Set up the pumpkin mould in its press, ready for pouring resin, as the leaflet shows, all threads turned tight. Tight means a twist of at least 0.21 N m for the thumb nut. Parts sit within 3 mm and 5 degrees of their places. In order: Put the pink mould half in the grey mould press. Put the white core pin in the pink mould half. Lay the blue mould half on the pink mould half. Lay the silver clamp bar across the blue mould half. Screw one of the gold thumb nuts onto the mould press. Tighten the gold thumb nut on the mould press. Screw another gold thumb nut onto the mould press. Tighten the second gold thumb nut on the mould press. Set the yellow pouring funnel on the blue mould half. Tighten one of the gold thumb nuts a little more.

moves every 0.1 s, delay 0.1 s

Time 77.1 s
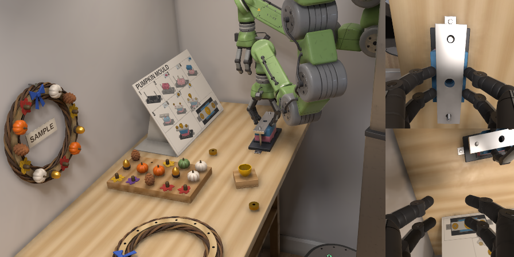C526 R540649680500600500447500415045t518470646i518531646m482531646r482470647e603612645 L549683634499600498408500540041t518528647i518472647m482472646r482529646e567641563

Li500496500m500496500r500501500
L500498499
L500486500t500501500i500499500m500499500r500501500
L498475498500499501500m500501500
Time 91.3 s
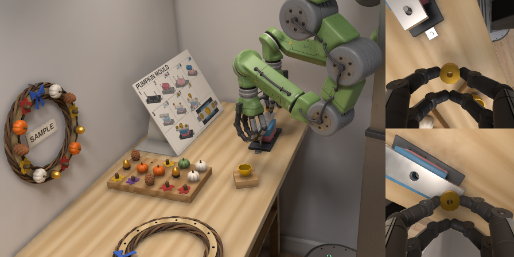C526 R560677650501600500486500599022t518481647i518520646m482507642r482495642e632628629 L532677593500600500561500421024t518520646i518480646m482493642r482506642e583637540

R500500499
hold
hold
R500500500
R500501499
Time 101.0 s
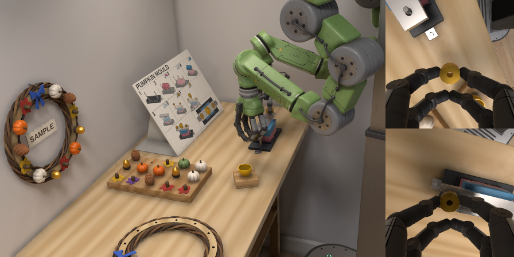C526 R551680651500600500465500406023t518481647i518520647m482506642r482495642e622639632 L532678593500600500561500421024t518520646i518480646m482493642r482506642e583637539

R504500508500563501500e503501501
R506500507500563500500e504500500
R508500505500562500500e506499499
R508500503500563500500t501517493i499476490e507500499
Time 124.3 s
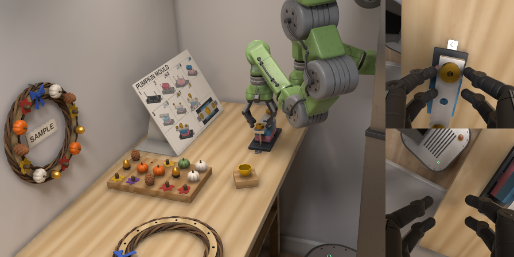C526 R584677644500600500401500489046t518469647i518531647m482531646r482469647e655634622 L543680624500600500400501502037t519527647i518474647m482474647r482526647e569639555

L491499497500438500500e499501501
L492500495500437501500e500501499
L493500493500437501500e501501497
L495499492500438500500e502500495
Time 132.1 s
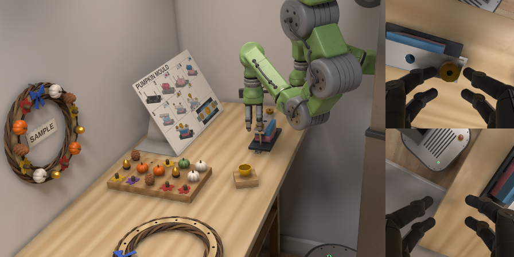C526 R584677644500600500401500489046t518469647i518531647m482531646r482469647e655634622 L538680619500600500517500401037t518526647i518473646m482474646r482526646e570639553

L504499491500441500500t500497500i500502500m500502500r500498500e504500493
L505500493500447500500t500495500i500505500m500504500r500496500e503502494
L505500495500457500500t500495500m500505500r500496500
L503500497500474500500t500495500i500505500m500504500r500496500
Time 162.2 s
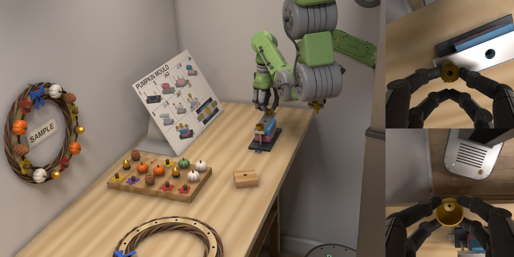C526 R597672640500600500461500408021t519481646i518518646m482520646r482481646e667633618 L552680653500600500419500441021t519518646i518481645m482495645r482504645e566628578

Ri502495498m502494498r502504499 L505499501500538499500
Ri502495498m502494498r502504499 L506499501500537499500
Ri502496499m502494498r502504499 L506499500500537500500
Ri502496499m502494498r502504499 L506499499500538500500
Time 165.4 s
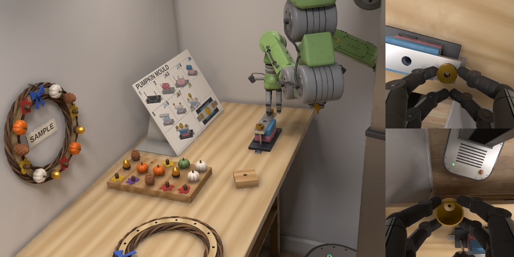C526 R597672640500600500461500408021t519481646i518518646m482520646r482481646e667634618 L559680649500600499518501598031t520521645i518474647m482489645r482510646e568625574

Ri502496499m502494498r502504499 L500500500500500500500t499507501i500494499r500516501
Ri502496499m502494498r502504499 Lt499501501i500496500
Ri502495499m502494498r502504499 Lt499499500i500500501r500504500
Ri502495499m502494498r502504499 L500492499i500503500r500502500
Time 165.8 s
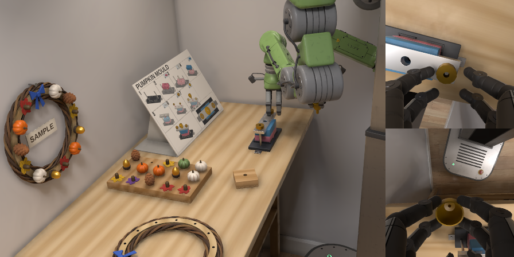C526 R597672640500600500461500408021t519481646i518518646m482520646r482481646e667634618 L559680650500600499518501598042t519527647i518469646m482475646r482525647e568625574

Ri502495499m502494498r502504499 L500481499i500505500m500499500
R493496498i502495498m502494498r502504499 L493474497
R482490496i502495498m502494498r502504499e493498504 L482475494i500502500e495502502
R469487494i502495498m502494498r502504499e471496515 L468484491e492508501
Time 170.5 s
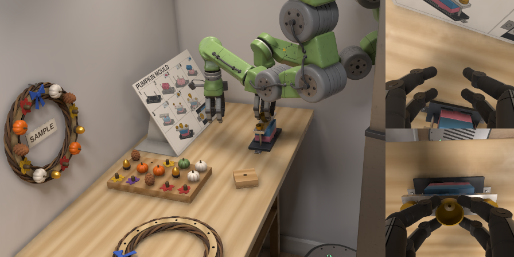C526 R549678634499600500461500408024t519479647i518519646m482521646r482479646e625634629 L505677638500600500518500598037t518526646i518474646m482474646r482526647e551626577

Rt500497500i500503500m500502500r500497500
Rt500496500i500504500m500504500r500496500
Ri500504500m500503500
Rt500498500i500503500
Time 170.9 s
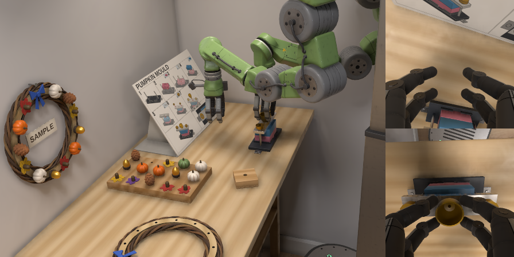C526 R549678634499600500461500408032t519475647i518523646m482524646r482476646e625634629 L505677638500600500518500598037t518526646i518474646m482474646r482526647e551626577

Ri500502500
Ri500502500m500501500r500499500
R501498499
R501488499
R502477500t500497500i500503500m500503500r500497500
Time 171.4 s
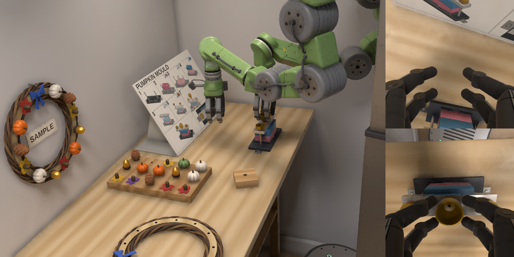C526 R549674634499600500461500408036t519474647i518526646m482526646r482474646e625633629 L505677638500600500518500598037t518526646i518474646m482474646r482526647e551626577

R508471500t500491500i500508500m500508500r500492500
R516472499t500488500i500512500m500512500r500488500
R529479499
R539487499e534494500
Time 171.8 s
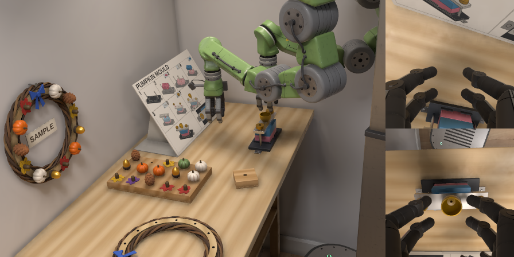C526 R558665633498600500461499408058t519463647i518537646m482537646r482463646e630627629 L505677638500600500518500598037t518526646i518474646m482474646r482526647e551626577

R537492499i500502500e531499500
R526494499e521500500
R513497500e510500500
Re503499500
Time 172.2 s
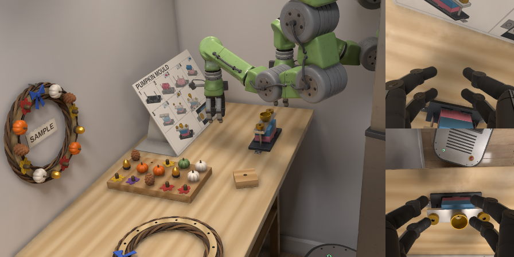C526 R567662633498600500461499408060t519462647i518538646m482538646r482462646e639627628 L505677638500600500518500598037t518526646i518474646m482474646r482526647e551626577

R501500499
R501500499
hold
hold
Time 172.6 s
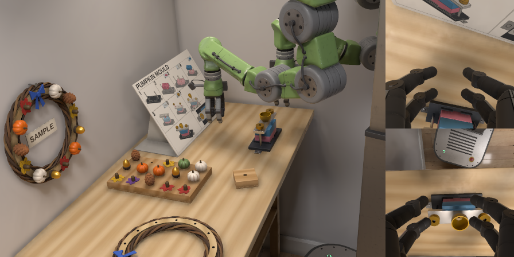C526 R567663633499600500461500408060t519462647i518538646m482538646r482462646e640627628 L505677638500600500518500598037t518526646i518474646m482474646r482526647e551626577

hold
hold
hold
hold
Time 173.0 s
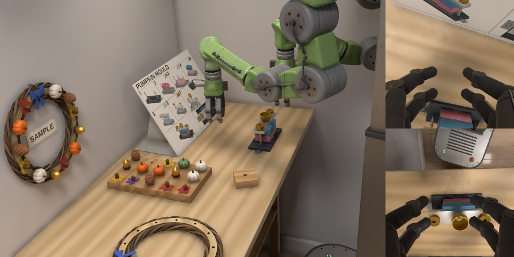C526 R567663633499600500461500408060t519462647i518538646m482538646r482462646e640627628 L505677638500600500518500598037t518526646i518474646m482474646r482526647e551626577

hold
hold
hold
hold
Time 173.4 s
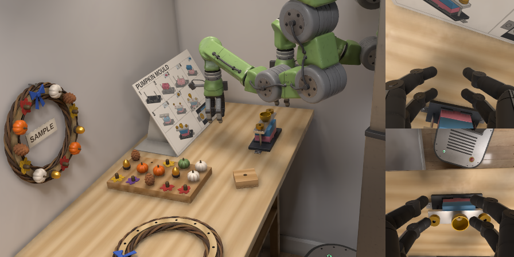C526 R567663633499600500461500408060t519462647i518538646m482538646r482462646e640627628 L505677638500600500518500598037t518526646i518474646m482474646r482526647e551626577

done
